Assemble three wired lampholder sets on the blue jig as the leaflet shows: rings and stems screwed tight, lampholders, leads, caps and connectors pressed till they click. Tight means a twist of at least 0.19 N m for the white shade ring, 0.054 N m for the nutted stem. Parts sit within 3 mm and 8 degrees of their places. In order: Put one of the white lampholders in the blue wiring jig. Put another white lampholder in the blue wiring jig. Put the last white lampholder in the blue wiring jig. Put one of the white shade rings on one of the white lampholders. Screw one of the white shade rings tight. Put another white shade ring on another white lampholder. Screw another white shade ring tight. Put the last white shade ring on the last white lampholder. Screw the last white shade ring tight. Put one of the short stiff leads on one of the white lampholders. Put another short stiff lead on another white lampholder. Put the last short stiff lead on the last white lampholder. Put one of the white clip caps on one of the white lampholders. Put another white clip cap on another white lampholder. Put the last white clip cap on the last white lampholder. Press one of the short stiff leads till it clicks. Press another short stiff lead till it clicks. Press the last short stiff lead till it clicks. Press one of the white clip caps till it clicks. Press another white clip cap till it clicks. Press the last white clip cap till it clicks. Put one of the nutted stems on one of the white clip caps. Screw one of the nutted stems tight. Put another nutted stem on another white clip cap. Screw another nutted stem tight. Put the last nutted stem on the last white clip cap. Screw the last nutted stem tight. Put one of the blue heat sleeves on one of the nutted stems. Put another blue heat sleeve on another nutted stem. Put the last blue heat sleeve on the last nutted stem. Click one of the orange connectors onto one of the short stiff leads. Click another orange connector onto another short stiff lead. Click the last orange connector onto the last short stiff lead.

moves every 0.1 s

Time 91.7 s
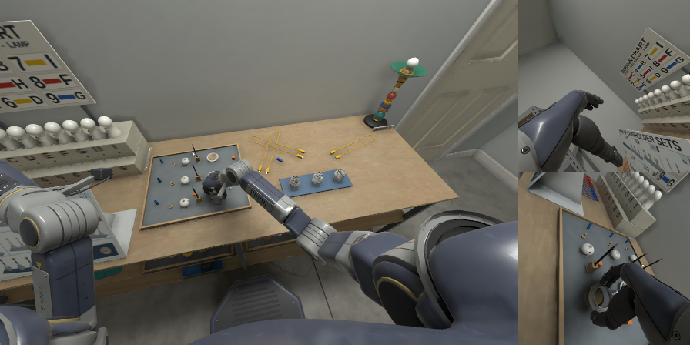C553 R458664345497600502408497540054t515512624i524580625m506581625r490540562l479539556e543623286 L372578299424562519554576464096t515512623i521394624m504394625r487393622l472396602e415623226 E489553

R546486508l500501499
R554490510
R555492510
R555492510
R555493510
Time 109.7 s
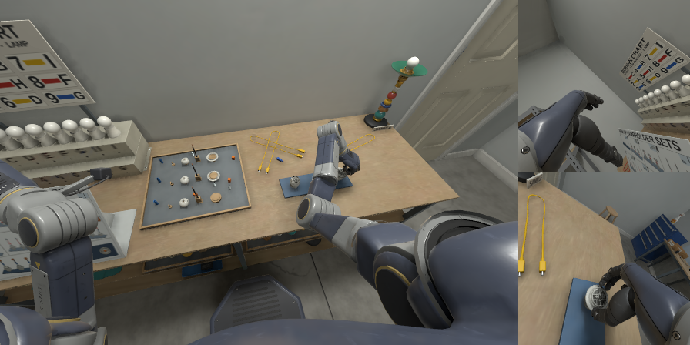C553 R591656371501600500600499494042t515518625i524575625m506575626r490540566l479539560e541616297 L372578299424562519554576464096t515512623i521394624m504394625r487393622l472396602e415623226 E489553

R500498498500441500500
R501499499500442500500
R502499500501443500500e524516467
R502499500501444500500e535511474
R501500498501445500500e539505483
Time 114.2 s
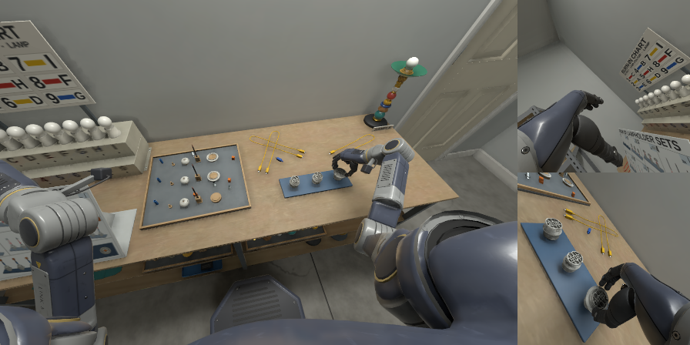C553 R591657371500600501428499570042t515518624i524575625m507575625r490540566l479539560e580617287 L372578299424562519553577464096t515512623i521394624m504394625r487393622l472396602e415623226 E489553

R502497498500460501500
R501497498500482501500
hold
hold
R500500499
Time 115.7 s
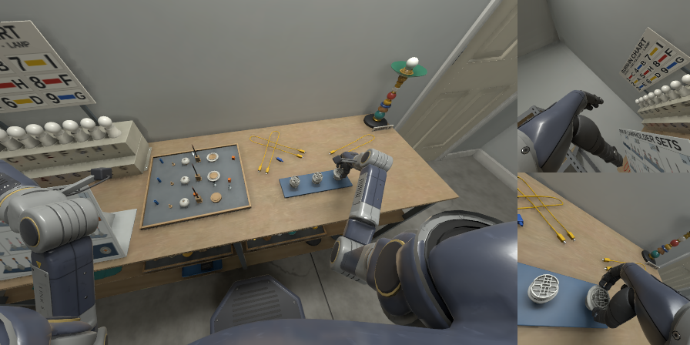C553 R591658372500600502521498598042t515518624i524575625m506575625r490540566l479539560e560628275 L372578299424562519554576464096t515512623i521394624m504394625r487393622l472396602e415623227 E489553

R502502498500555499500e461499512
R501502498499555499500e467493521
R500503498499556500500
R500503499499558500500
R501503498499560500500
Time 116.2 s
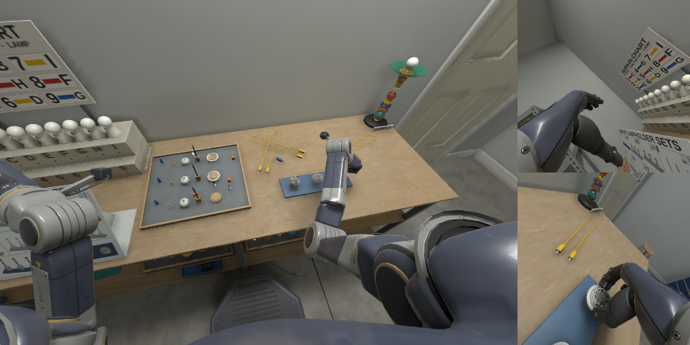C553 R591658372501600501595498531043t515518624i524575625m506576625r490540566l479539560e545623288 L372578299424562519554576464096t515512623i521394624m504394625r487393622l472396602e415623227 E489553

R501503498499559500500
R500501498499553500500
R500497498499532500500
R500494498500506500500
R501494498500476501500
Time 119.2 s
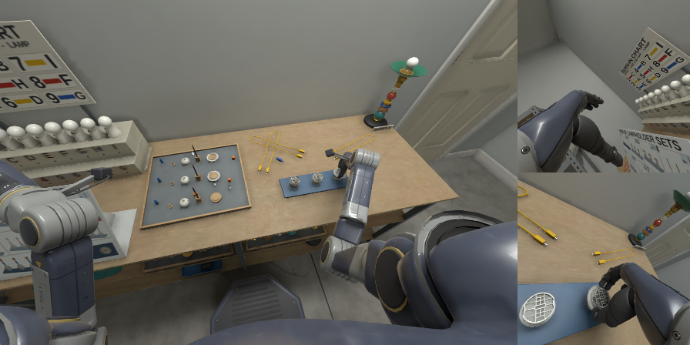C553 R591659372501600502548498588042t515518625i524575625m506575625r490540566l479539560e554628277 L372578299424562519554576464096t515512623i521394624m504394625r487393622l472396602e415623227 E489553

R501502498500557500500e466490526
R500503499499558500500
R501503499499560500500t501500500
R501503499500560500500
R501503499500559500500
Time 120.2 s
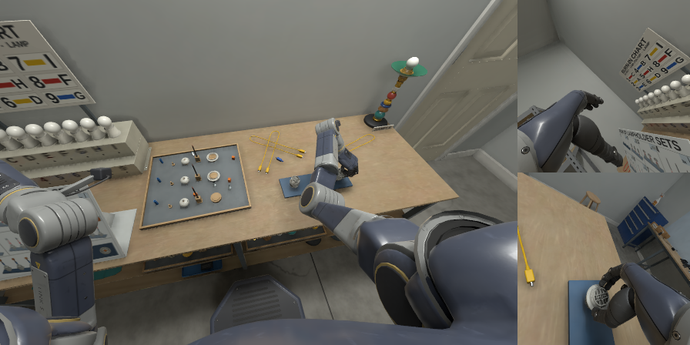C553 R591659371503600499592497461042t515518624i524575625m506576626r490540566l479539560e543609306 L372578299424562519554576464096t515512623i521394624m504394625r487393622l472396602e415623226 E489553

hold
R500499499
R500495499
R501493499501486500500
R501495499501463500500
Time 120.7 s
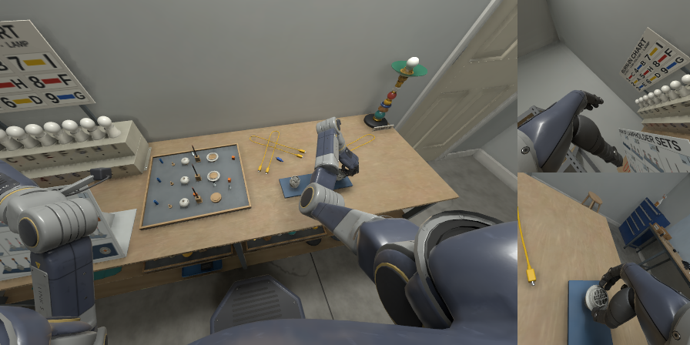C553 R591657371502600499595498468042t516518624i524575625m506575626r490540566l479539560e543611304 L372578299424562519554576464096t515512623i521394624m504394625r487393622l472396602e415623226 E489553

R500498498500447500500
R500499498500442500500
R500499499500441500500
R502499500501442500500e521517464
R502499500501444500500e532512471
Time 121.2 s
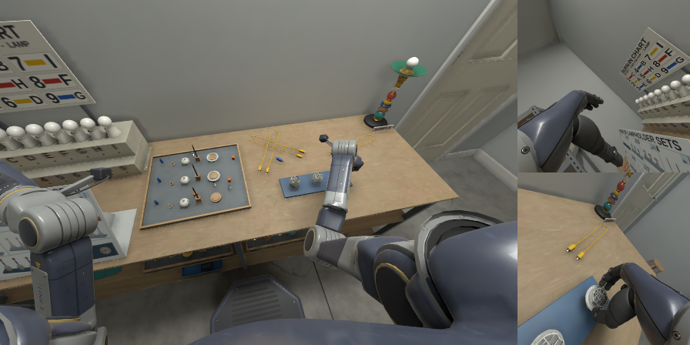C553 R591657371502600500574499567042t516518624i524575625m506575626r490540566l479539560e548626281 L372578299424562519554576464096t515512623i521394624m504394625r487393622l472396602e415623226 E489553

R501500499501445501500e537507480
R500500499501445501500e540501490
R501500499501445501500e545494499
R502500498500444501500e545487510
R503501498500442501500
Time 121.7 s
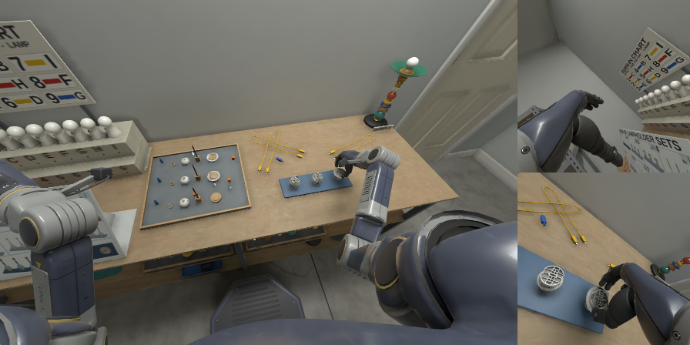C553 R591657371500600501480499598042t516518624i524575625m506575626r490540566l479539560e569625278 L372578299424562519553577464096t515512623i521394624m504394625r487393622l472396602e415623226 E489553

R503500499500441501500
R503499499500443501500
R502498498500448501500
R501501498500466501500
R501505498500490501500
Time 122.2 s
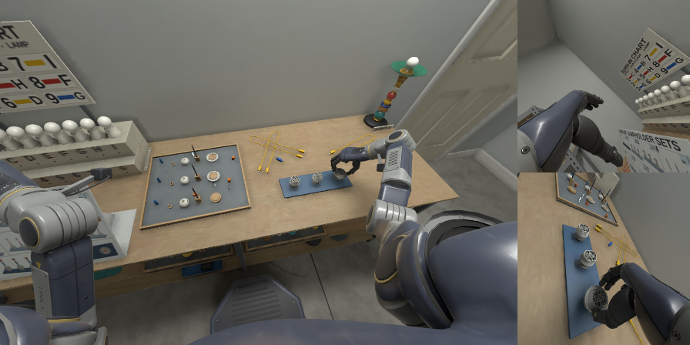C553 R591658371498600501409498541042t516518624i524575625m506575626r490540566l479539560e585609295 L372578299424562519553577464096t515512623i521394624m504394625r487393622l472396602e415623226 E489553

R500505498500517500500
R500502498500540499500
R500502498499553500500
R501502499499558500500
R501502499500559500500
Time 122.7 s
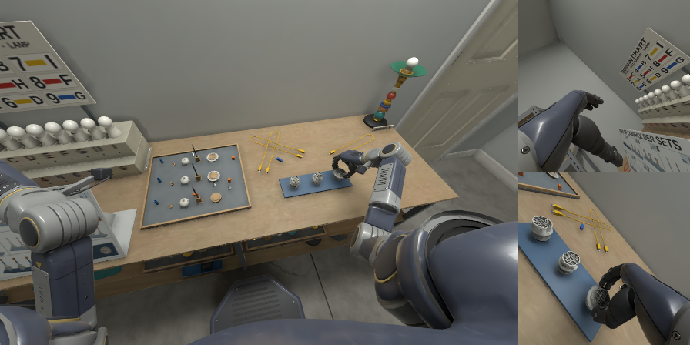C553 R591659372499600501456499590043t515518624i524575625m507575625r490540566l479539560e574623281 L372578299424562519554576464096t515512623i521394624m504394625r487393622l472396602e415623227 E489553

R501502499500557500500
R501501499500556500500e462512488
R501501499500556499500e459506501
R502502499500556499500e461500511
R503502498500557499500m499500500e463494521
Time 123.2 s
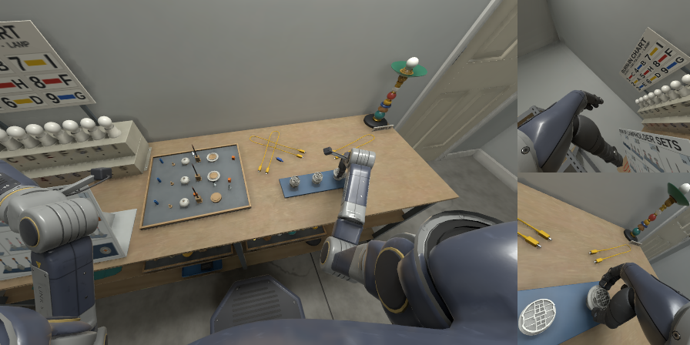C553 R591659372501600502555498583042t516518624i524575625m507575625r490540566l479539560e554628277 L372578299424562519554576464096t515512623i521394624m504394625r487393622l472396602e415623226 E489553

R501502498499558500500
R501502498499559500500t499501500
R502502498499560500500
R501502498500560500500
R501501498500555499500t500505500i500497500m500498500r500500499l500500499
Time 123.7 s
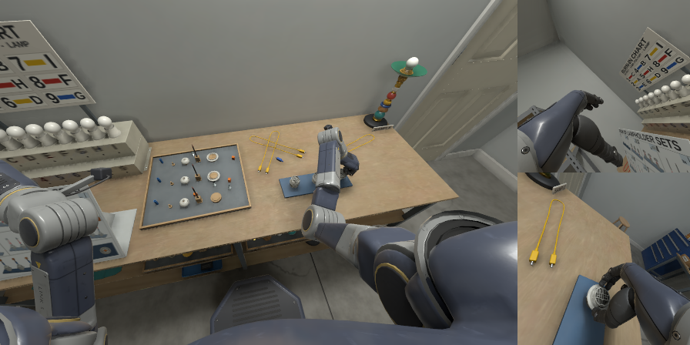C553 R591659372501600500599499490042t515518624i524575625m506576625r490540566l479539560e544617298 L372578299424562519554576464096t515512623i521394624m504394625r487393622l472396602e415623226 E489553

R501497498499534499500t501508500i500496500m500496500r500500497l501500497
R501493498500509500500t500506500m500497500
R501494498500480501500t500505500i500496500m500497500r500500497
R501496498500456501500t500499500i500499500m500499500r500500497l500500498
R501498498500444500500i500501500r500501498l500501499
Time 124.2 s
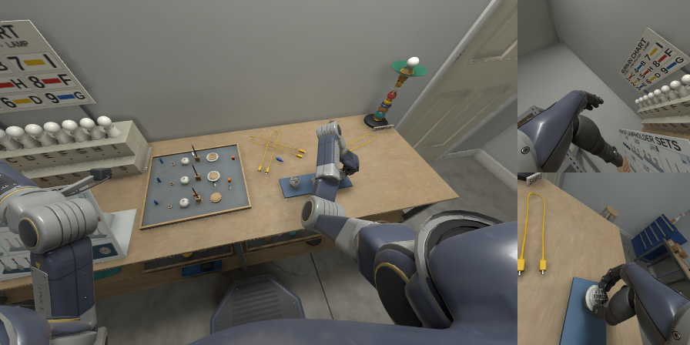C553 R591657371501600499600499494033t516524624i524571625m506572625r490540562l479539556e544617297 L372578298424562519554576464096t515512623i521394624m504394625r487393622l472396602e415623226 E489553

R501499499501441500500t500496500i500503500m500503500r500501500l500501500
R501499499501441500500t500495500i500504500r500499503l500499503
R501499499501443500500e522515466
R501499500501444500500r500500502e533509474
R501500499501445500500r500500502l500500502e537503483
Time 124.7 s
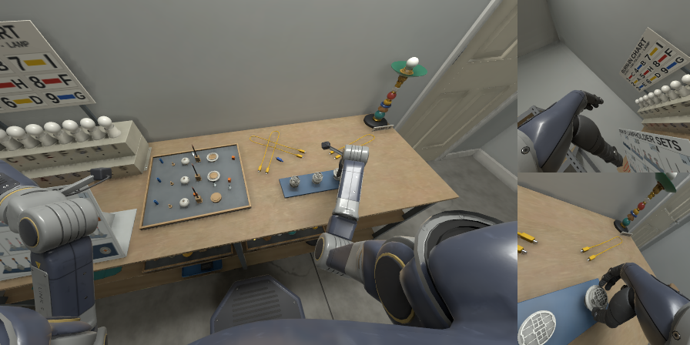C553 R591657371501600500552499585042t515518624i524575625m506575625r490539564l478538558e554628277 L372578299424562519554576464096t515512623i521394624m504394625r487393622l472396602e415623226 E489553

R501499499501445501500e541497493
R501500499501444501500r500500501e544491503
R502500499501443501500
R502500499500442501500
R502499499500442501500
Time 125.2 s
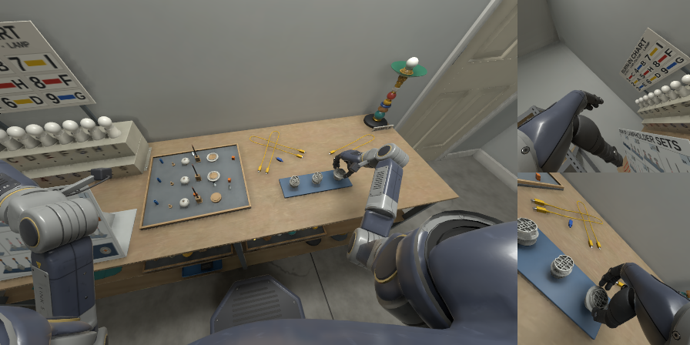C553 R591658371500600501451499587042t515518624i524575625m506575625r490540566l478539560e575622282 L372578299424562519553577464096t515512623i521394624m504394625r487393622l472396602e415623226 E489553

R502498499500444501500
R502497499500454502500
R501497499500475501500
R500498498
hold
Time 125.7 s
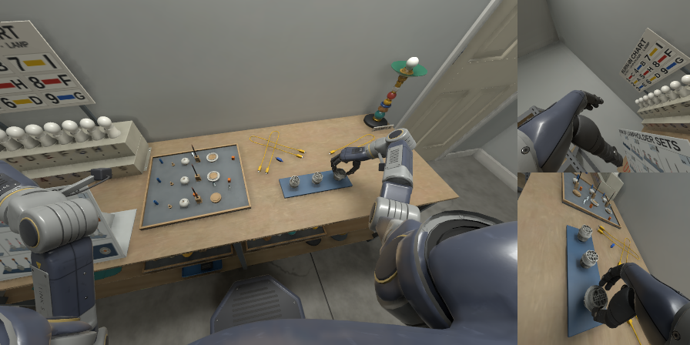C553 R591657371499600501408499540042t515518624i524575625m506575625r490540566l478539560e585608295 L372578299424562519553577464096t515512623i521394624m504394625r487393622l472396602e415623226 E489553

hold
hold
hold
R500500500
hold
R500500499
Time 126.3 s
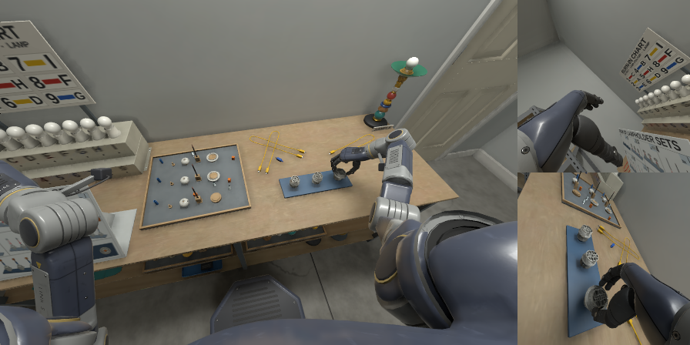C553 R591658371499600500408499540042t515518624i524575625m506575625r490540566l478539560e586608295 L372578299424562519553577464096t515512623i521394624m504394625r487393622l472396602e415623226 E489553

hold
hold
R500503499
R500506499500503500500
R499505499500521500500
R500502499500541500500m500500501
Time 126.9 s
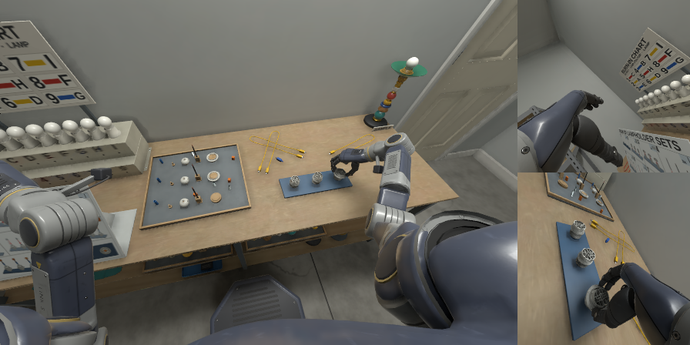C553 R591659371499600501419498558042t515518624i524575625m506575624r490540566l478539560e584612292 L372578299424562519553577464096t515512623i521394624m504394625r487393622l472396602e415623226 E489553

R500502498500553500500t500501500
R500502498500558500500m500501501
R499502499500559500500m500501501
R499502500500558500500e458518480
R500502499500557500500e455511493
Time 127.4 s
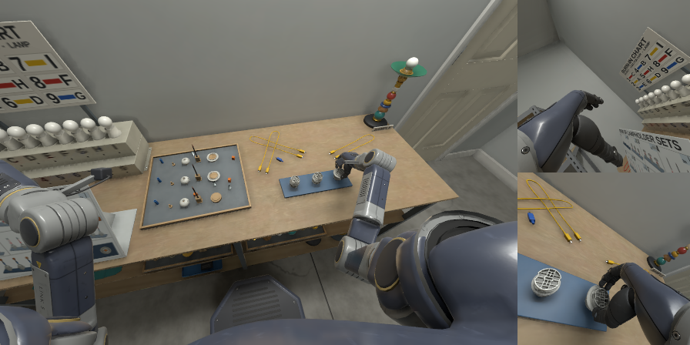C553 R591659372499600502511498599042t514518624i524575625m506575625r490540566l478539560e565627276 L372578299424562519554576464096t515512623i521394624m504394625r487393622l472396602e415623227 E489553

R501502499500556499500t501501501m500501501e457505502
R501502499499555499500e461499512
R500503498499555500500m500501501e467493521
R500503498499556500500
R500503499499558500500
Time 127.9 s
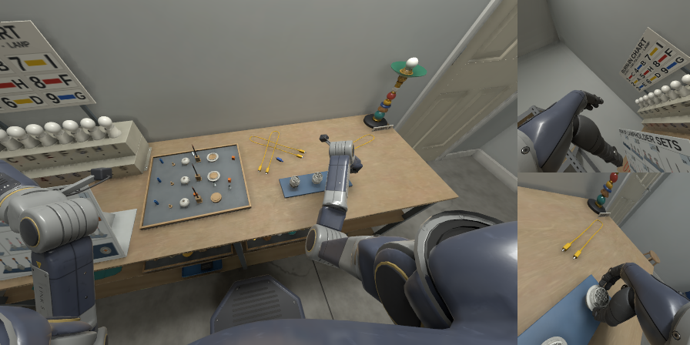C553 R592659372501600501591499541042t514519625i524575625m507576626r490540566l478539560e547625284 L372578299424562519554576464096t515512623i521394624m504394625r487393622l472396602e415623227 E489553

R500504499499559500500t502500500
R500504499499557499500
R500502499499552499500
R500498499500533500500
R500495499500508501500t503499499
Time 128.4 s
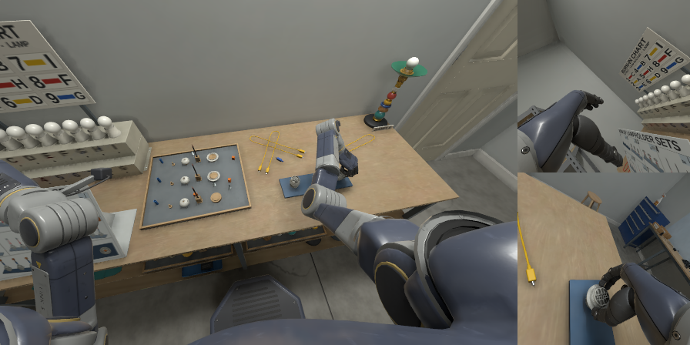C553 R591659371502600499592498461042t516519625i524575625m507576626r490540566l478539560e545610305 L372578299424562519554576464096t515512623i521394624m504394625r487393622l472396602e415623226 E489553

R501495498500479501500t500499500m499499500
R501496498500455500500m500499499
R500498498500444500500
R500498499500441500500
R500499499501442500500
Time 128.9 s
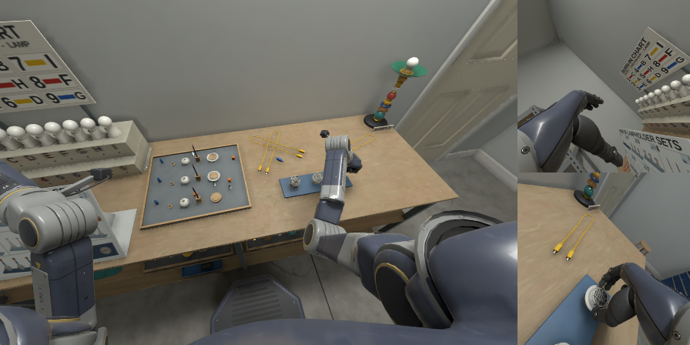C553 R591658371501600500588499547042t516518625i524575625m506575625r490540566l478539560e546623287 L372578299424562519554576464096t515512623i521394624m504394625r487393622l472396602e415623226 E489553

R501499499501443500500e524515466
R501499500501444500500e534510474
R501500499501445501500e538504484
R501500499501445501500e541497494
R501500499501444501500e546490503
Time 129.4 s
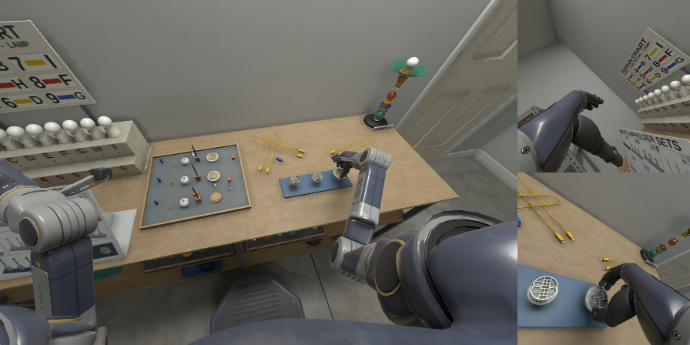C553 R591658372501600501503499600042t515518625i524575625m506575625r490540566l478539560e562627275 L372578299424562519553577464096t515512623i521394624m504394625r487393622l472396602e415623226 E489553

R502501499500443501500
R503501498500442501500
R502499499500442501500
R502498499500445501500
R502499499500454501500
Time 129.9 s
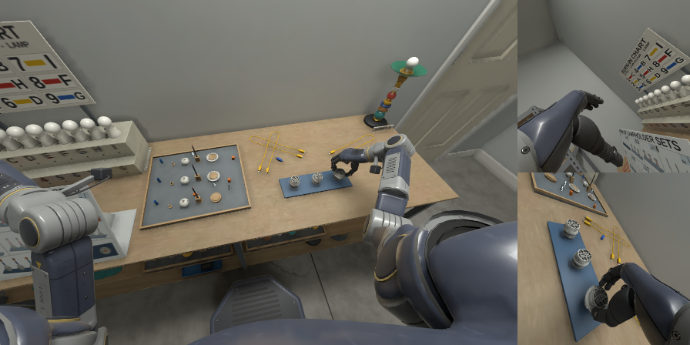C553 R591658371499600501415499552042t515518625i524575625m506575625r490540566l478539560e582614290 L372578299424562519553577464096t515512623i521394624m504394625r487393622l472396602e415623226 E489553

R501502498500474501500
R501505498500499501500
R500504498500525500500
R500503498499544499500e480535463
R500503498499555500500
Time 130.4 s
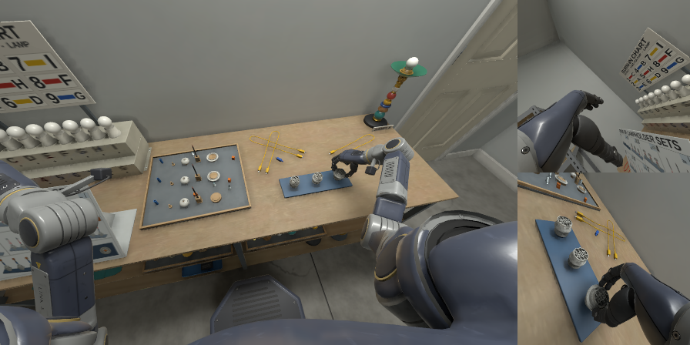C553 R591659372499600501434499575042t514518625i524575625m507575625r490540566l478539560e581616287 L372578299424562519554577464096t515512623i521394624m504394625r487393622l472396602e415623226 E489553

R500503498500559501500
R499502499500559500500t501501499e460524471
R499502499500558500500m499500501e455517484
R500502499500557500500e454510494
R501502499500557500500t502501500e458504504
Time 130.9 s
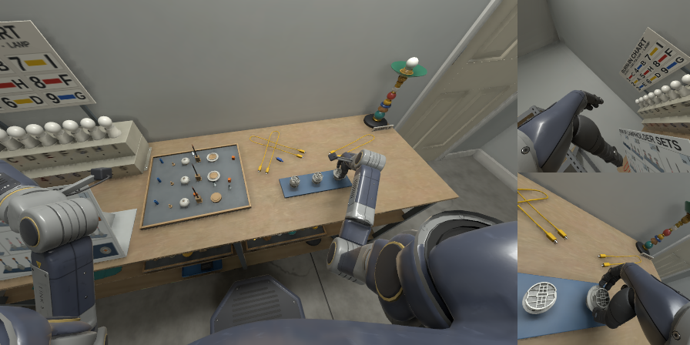C553 R591660372500600501535499594042t514518624i524575625m506575625r490540566l478539560e560628275 L372578299424562519554576464096t515512623i521394624m504394625r487393622l472396602e415623227 E489553

R502502499500557500500m500501501e461498514
R502502498500557500500e463491525
R501503498499558500500
R500503498499560500500
R501503498499560500500
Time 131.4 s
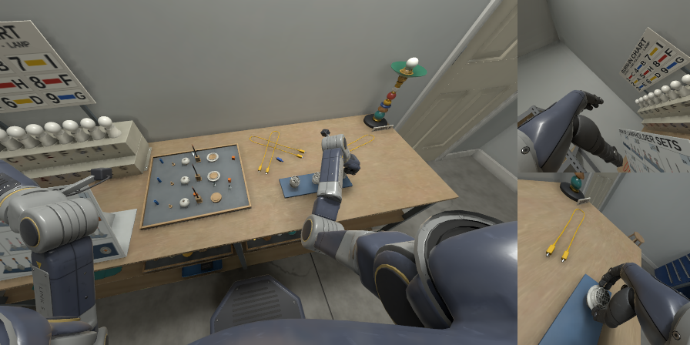C553 R591660372501600501599499514042t516519624i524575625m506577625r490540566l478539560e544622289 L372578299424562519554576464096t515512623i521394624m504394625r487393622l472396602e415623226 E489553

R501503498499558500500
R501503498499548500500t499500501m500499501
R500502498499526500500
hold
Rt500499500
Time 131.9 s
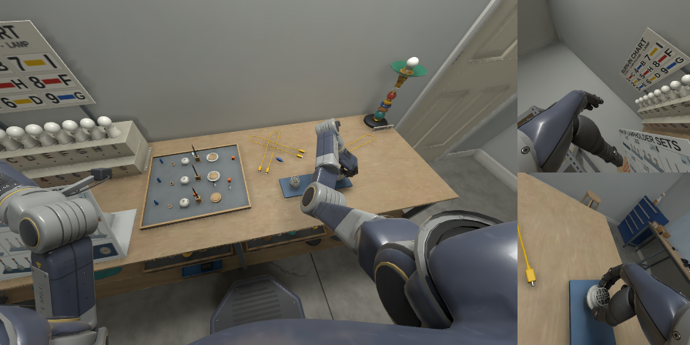C553 R591660372502600499592498461042t515519625i524575625m507577626r490540566l478539560e544609306 L372578299424562519554577464096t515512623i521394624m504394625r487393622l472396602e415623226 E489553

Rm499498500
R500501498500501500500
R501497498t499499500m499498500
R501494498501492500500
R501495499501470501500
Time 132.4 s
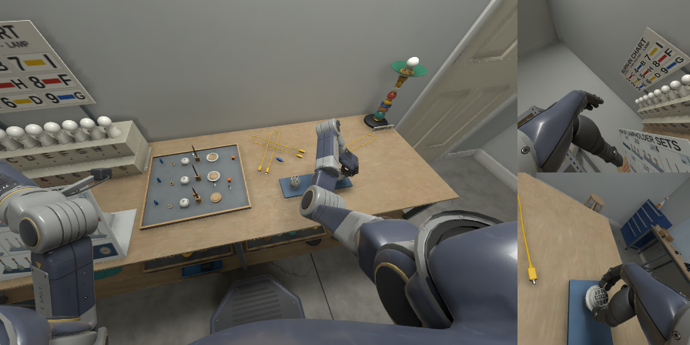C553 R591658371502600500596498471042t515518625i524575625m506574626r490540566l478539560e544610304 L372578299424562519554576464096t515512623i521394624m504394625r487393622l472396602e415623226 E489553

R500498499500451501500m501501500
R500498498500443500500
R500499498501441499500
R502499499501442499500
R502499500501443500500e526513470
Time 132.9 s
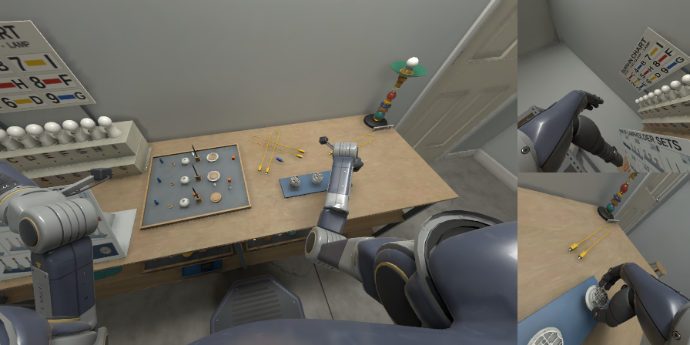C553 R591658371502600501572498570042t515518625i524575625m507575626r490540566l478539560e547626282 L372578299424562519554576464096t515512623i521394624m504394625r487393622l472396602e415623226 E489553

R501499500501444501500e537508478
R501500499501445501500e540503487
R501500499501445501500e543496496
R502500498500444501500e546489506
R503500498500443501500
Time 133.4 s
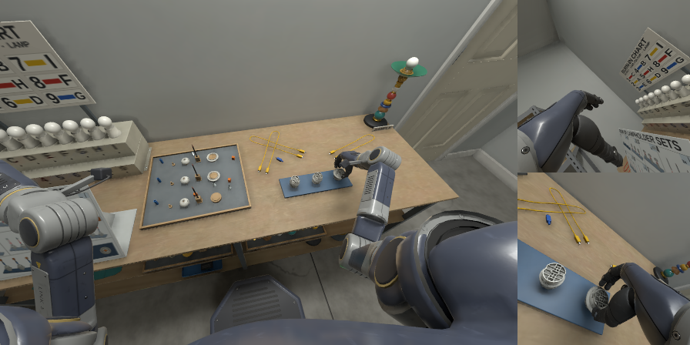C553 R591658371500600501475499597042t515518625i524575625m507576626r490540566l478539560e568626277 L372578299424562519553577464096t515512623i521394624m504394625r487393622l472396602e415623226 E489553

R503500499500442501500
R502499499500443501500
R502498499500446501500
R502500498500460501500
R501504498500481501500
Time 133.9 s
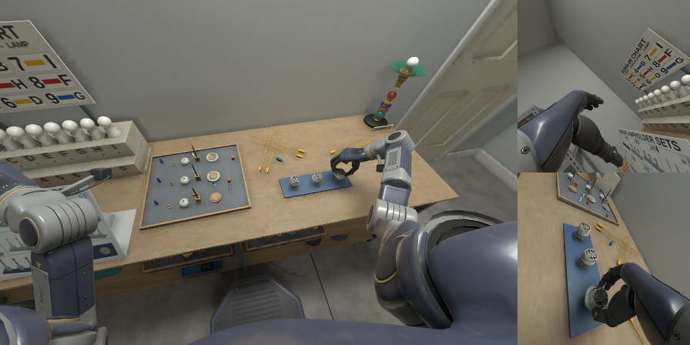C553 R591659371499600500409499541042t515518625i524575625m507576626r490540566l478539560e585609294 L372578299424562519553577464096t515512623i521394624m504394625r487393622l472396602e415623226 E489553

R500505498500506501500
R500503499500532500500
R500503498500549499500
R501503498500557500500m499501500
R501503498499559500500t501501500
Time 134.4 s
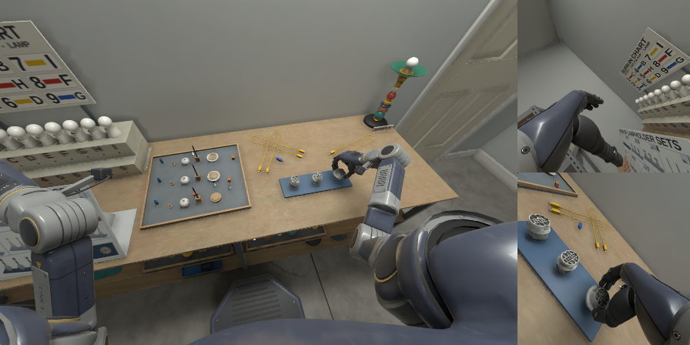C553 R591660372499600502458498591042t514518625i524575625m507576625r490540566l478539560e575622282 L372578299424562519554576464096t515512623i521394624m504394625r487393622l472396602e415623227 E489553

R500502499499557500500
R500502499500554500500e465514483
R500502499501554500500t502501500e462509494
R501502499500555500500e461503504
R501502499500556500500m500500501e462497516
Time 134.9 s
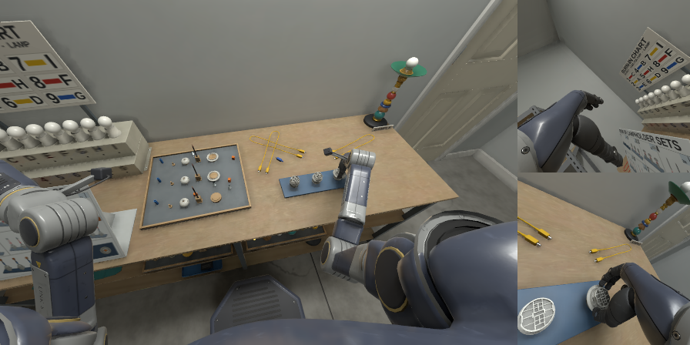C553 R591660372500600501555499583042t514518624i524575625m506576625r490540566l478539560e556628276 L372578299424562519554576464096t515512623i521394624m504394625r487393622l472396602e415623227 E489553

R501502499500557499500e467491525
R500503499500559499500
R501503499500561500500t502501499
R501503499500560500500
R501503499499557500500t502500500m500499501
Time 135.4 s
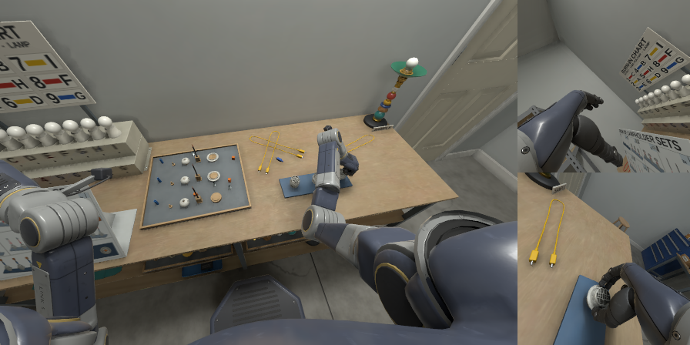C553 R591660372502600500600498491042t516519624i524575625m506577625r490540566l478539560e545619295 L372578299424562519554576464096t515512623i521394624m504394625r487393622l472396602e415623226 E489553

R501500498499545500500
R500496498500524500500t500499500m500497500
R501494498500497500500t499500500
R502495498501469501500m500499499
R501497498501450501500
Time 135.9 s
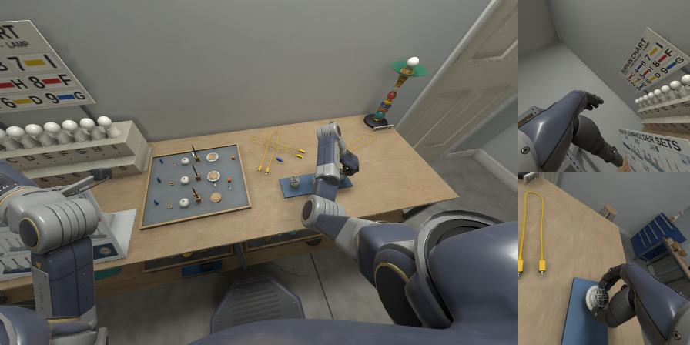C553 R591659371501600500600499492041t516519624i524575625m506574625r490540566l478539560e544615300 L372578298424562519554576464096t515512623i521394624m504394625r487393622l472396602e415623226 E489553

R500498498500442500500m500501500
R500499499500441499500
R501499499501442500500e517519462
R502499499501443500500e528513469
R502499499501445500500e535507478
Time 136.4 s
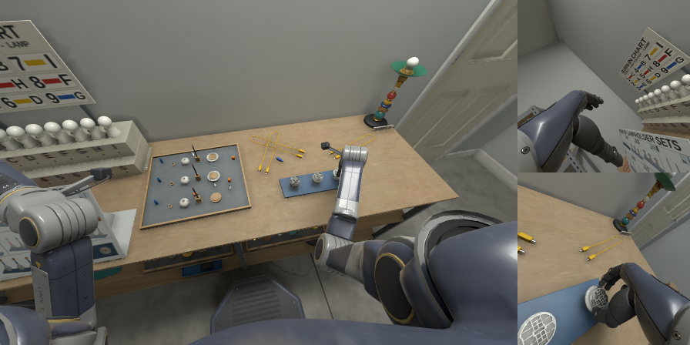C553 R591658371501600501554499584041t516519624i524575625m506575625r490540566l478539560e552627278 L372578299424562519554576464096t515512623i521394624m504394625r487393622l472396602e415623226 E489553

R501500499501446501500e538501488
R501500499501446501500e542495497
R502500499500446501500e542489507
R502500498500444501500
R502500499500442501500
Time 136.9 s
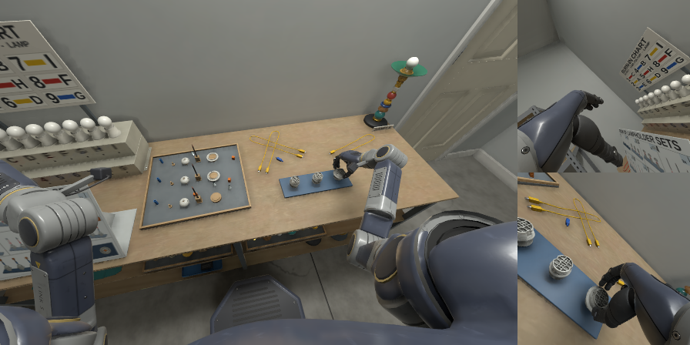C553 R591658371500600501455499589041t516519624i524575625m506575625r490540566l478539560e573624279 L372578299424562519554576464096t515512623i521394624m504394625r487393622l472396602e414623226 E489553

R502499499500443501500
R503498499500446501500
R502498499500460501500
R501497498500481501500
hold
